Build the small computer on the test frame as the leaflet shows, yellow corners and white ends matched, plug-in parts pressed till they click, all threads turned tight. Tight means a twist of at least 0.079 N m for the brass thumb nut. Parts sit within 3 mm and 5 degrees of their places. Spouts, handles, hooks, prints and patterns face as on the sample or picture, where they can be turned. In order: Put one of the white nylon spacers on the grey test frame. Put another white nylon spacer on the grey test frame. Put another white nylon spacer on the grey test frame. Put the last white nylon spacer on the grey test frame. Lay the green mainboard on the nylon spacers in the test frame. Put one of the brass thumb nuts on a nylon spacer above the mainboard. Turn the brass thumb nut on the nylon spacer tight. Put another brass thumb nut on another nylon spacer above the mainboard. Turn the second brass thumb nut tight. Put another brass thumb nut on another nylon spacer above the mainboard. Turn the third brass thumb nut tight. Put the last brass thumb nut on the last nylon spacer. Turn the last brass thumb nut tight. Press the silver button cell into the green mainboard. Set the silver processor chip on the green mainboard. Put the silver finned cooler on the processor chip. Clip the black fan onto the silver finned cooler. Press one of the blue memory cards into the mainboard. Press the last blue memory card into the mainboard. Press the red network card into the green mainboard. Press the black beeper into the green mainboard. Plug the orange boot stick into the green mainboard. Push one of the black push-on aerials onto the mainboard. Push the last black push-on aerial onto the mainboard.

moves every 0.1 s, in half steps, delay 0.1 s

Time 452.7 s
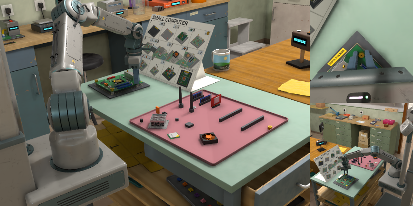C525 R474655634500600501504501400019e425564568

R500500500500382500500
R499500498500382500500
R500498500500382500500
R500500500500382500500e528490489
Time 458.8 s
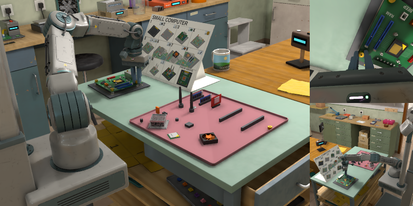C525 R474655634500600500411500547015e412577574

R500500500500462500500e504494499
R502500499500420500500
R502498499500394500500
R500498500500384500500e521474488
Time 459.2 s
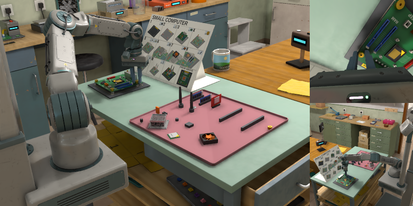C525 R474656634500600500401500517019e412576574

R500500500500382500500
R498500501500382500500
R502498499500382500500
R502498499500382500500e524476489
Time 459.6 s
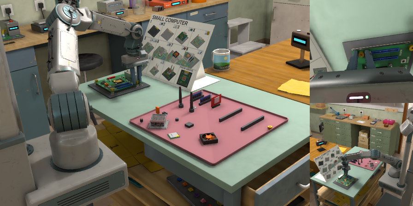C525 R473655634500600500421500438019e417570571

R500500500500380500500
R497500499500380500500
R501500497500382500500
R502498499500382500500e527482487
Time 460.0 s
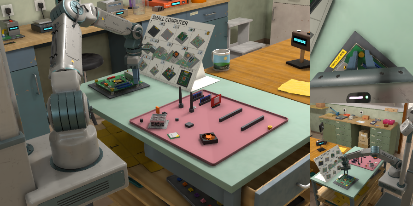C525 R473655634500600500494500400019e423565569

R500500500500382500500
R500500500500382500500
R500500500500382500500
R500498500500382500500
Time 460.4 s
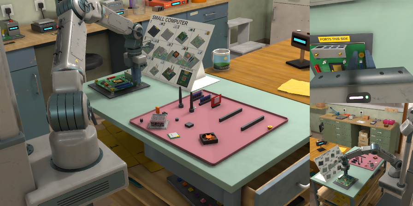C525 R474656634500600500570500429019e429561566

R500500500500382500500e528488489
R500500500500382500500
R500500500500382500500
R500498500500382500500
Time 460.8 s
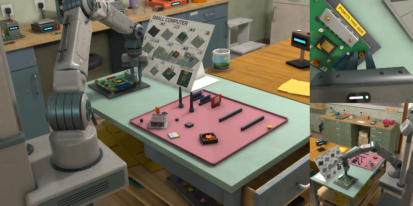C525 R473656634500600500600500505019e436559564

R502498499502382499500e528492489
R500500500502382499500
R499500498500382500500
R499500498500382500500
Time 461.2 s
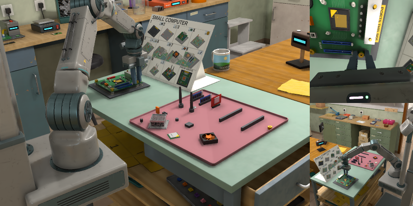C525 R473655634500600501563499577019e442557562

R500500500500382500500
R500500500499382498500
R500500500500382500500e527500492
R500498500500382500500
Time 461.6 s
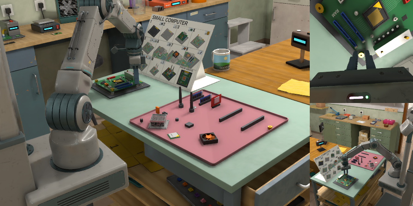C525 R474656634501600500485500599019e449556560

R502498499502384499500
R502500499502402499500
R500500500500426500500
R498500501500458500500
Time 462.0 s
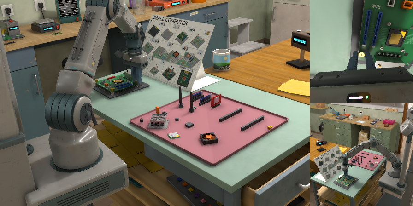C525 R474655634501600501422500562019e455556558

hold
hold
hold
R501502497498526501481
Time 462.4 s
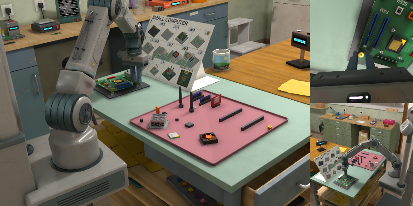C525 R473655634500600501415500552019e457556557

R501502497498556501500
R500500500500586500500e471498509
R500502500500606500500
R500502500500616500500
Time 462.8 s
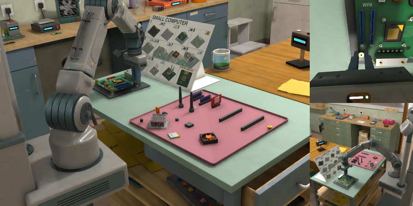C525 R474655634500600501445500584014e454556558

R500502500500618500500
R500500500500618500500e464502512
R500500500500618500500
R500500500500618500500
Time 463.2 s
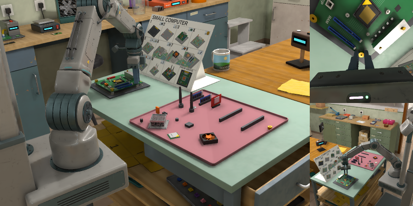C525 R474655634501600500525500597014e447556560

R500500500501618502500
R500500500501618502500e466508511
R500500500500618500500
R500500500500618500500
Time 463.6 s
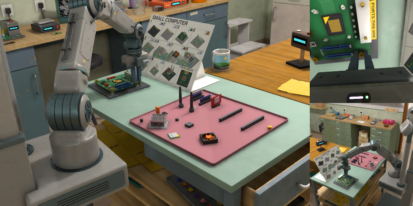C525 R474655634500600500589500546014e441557562

R500500500500618500500
R500500500500618500500
R500500500500620500500e464514514
R500500500500620500500
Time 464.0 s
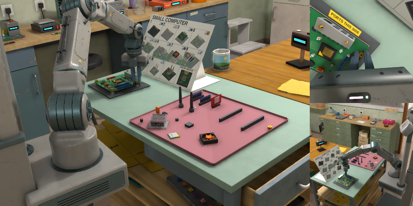C525 R474655634500600500594500465014e434559564

R500500500500618500500
R500500500500618500500
R500500500500618500500e466520513
R500500500500618500500
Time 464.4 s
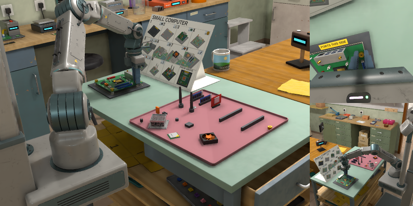C525 R474655634500600500536500407014e428562567

R500500500500618500500
R502500499500618500500e469522514
R502500499500618500500
R500500500500618500500
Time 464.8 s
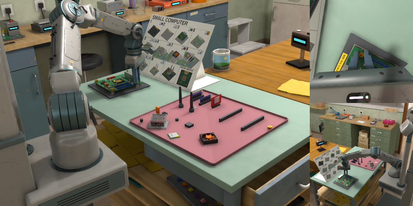C525 R474655634500600500455500411014e421567570

R500500500500618500500
R500500500500618500500e472528511
R500500500500620500500
R500500500500620500500
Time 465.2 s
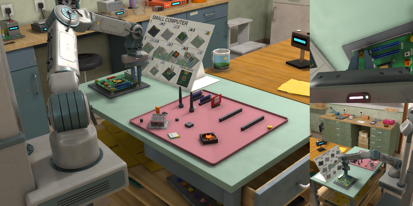C525 R474655634500600500403500474014e416572572

R500500500500614500500e476528511
R500500500500596500500
R500500500500570500510
R500500500500516500505
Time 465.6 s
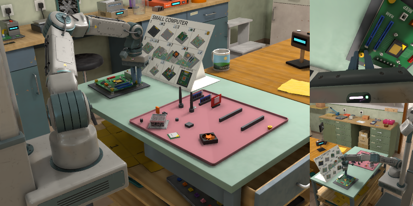C525 R474655634500600500411500546014e411577574

R500500500500464500500
R501500497500420500500
R501500497500394500500e515478490
R502500499500382500500
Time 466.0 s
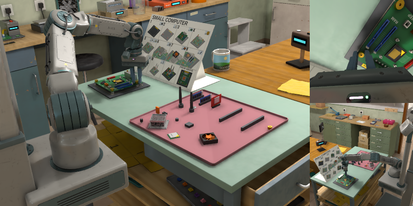C525 R473656634500600500401500517019e412576574

R500500500500382500500
R500498500500382500500
R500498500500382500500e524476489
R500500500500382500500
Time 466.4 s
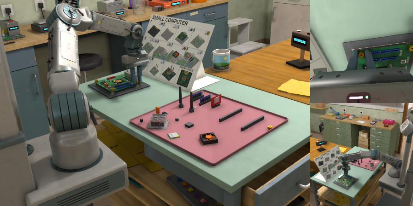C525 R474656634500600500421500438019e417570571

R500500500500382500500
R499500498500382500500e527478487
R502498499500382500500
R500498500500382500500
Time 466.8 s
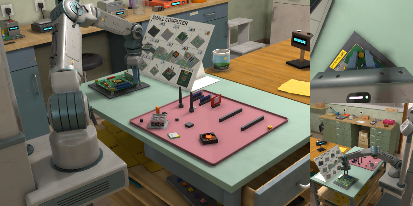C525 R474656634500600500493500400019e422566569

R502498499500382500500e530482489
R500500500500382500500
R500502500500380500500
R500500500500380500500
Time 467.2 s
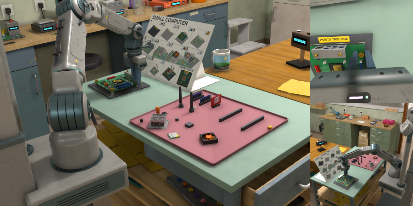C525 R474656634500600500570500428019e429562566

R501498497500382500500e528488489
R499498498500382500500
R500500500500382500500
R500500500500382500500
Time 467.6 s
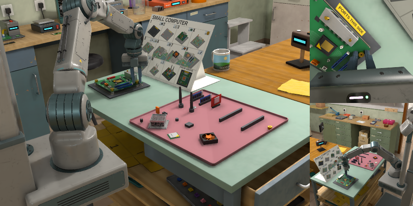C525 R473656634500600501600500505019e435559564

R500500500500382500500
R500500500500382500500e529492491
R502500499500382500500
R500500500500382500500
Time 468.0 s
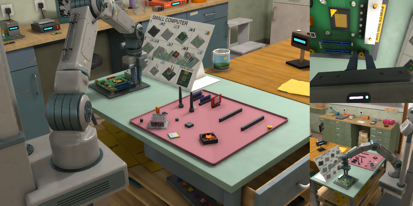C525 R474656634500600500563500577019e442557562

R500500500500382500500
R500498500500382500500
R500498500500382500500e526498490
R500498500502382499500
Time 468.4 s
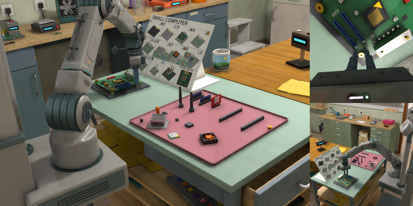C525 R474656634500600500485500599019e449556560

R500500500502386499500
R502500499500402500500
R501500497500426500500
R498500501500458500500
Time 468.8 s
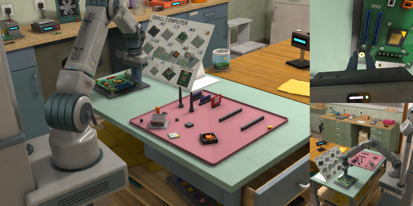C525 R474656634500600500422500562019e455556558

hold
hold
hold
R501500497500526500481
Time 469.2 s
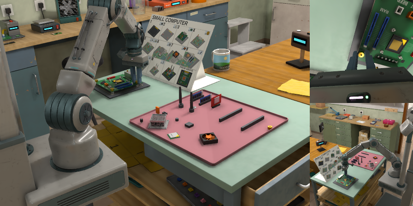C525 R474656634501600500415500552019e457557557

R501500497500554500500
R499500498500586500500e471500509
R499500498500606500500
R500500500500616500500
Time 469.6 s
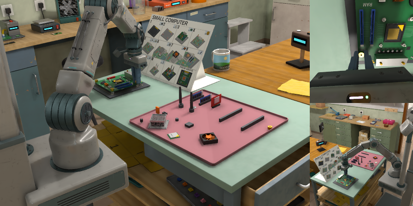C525 R474656634501600500445500584014e454556558

R500500500500618500500
R500500500500618500500e464502512
R500500500501620502500
R500500500500618500500
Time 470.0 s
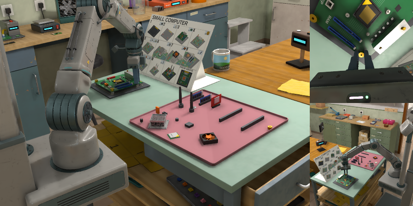C525 R474656634501600500525500597014e447557560

R500500500500618500500
R500500500500618500500e464506512
R500500500500618500500
R500500500500618500500
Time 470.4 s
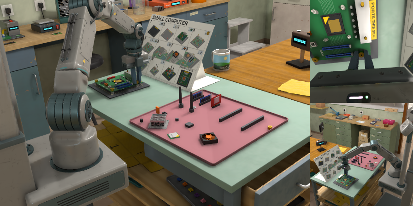C525 R474656634500600500589500546014e440557562

R500500500500618500500
R500500500500618500500e466512511
R500500500500618500500
R500500500500620500500
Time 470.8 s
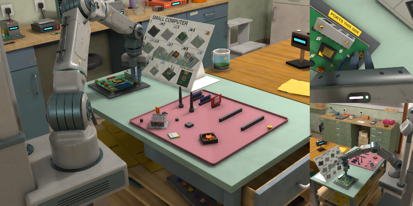C525 R474656634500600500594500465014e434559565

R500500500500620500500e466516513
R500500500500618500500
R502500499500618500500
R502500499500618500500e468520512
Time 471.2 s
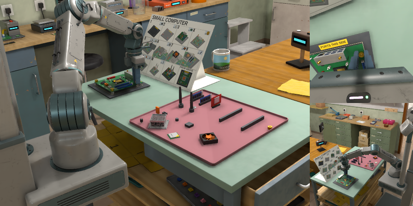C525 R474656634500600500536500407014e427563567

R502500499500618500500
R500500500500618500500
R500500500500618500500e470524511
R500500500500618500500
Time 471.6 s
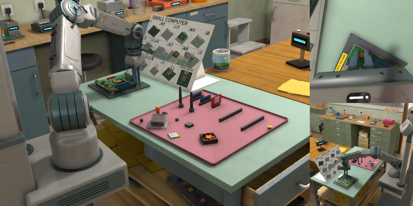C525 R474656634500600500454500411014e421567570

R500500500500618500500
R502500499500618500500e473528513
R502500499500614500500
R500500500500476500500
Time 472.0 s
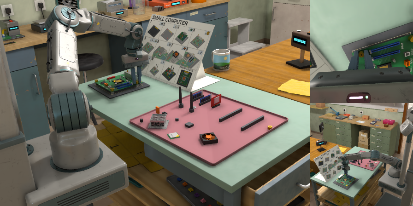C525 R474656634500600500404500473014e416572572

hold
hold
hold
hold
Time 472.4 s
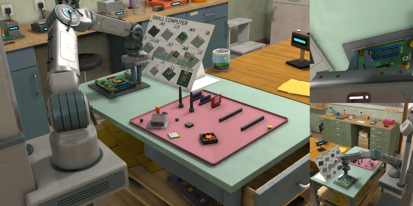C525 R474656634500600500411500454014e416571572

R500500500500512500500
R500500500500522500500
R500500500500518500500
hold
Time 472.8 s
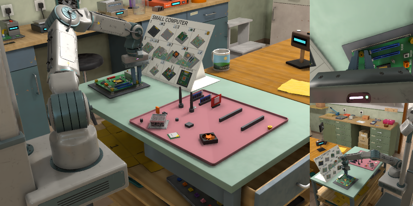C525 R474656634500600500407500462014e416571572

hold
R500500500500502500510
R500500500500502500505
hold
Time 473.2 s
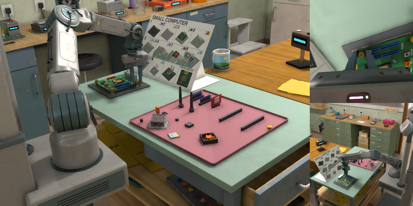C525 R474656634500600500407500464024e416572572

hold
R500494500
R502468499500496500500
R505438496500488500500
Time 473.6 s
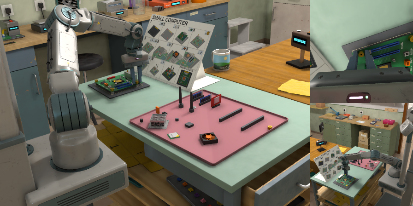C525 R473655634500600500407500464019e416572572

R515418484500478500500
R530418472500468500507
R550438451500460500500e527454468
R568464436500452500500e534458470
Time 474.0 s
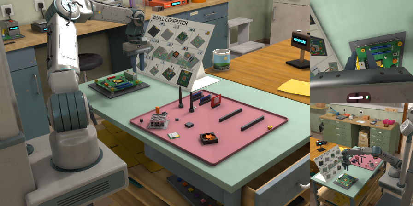C525 R478639630500600501415500448026e419564567

R583488421500442500500e544460470
R591500414500434500500e554462469
R592504411498428501500e561464468
R591504412498424501500e563468468
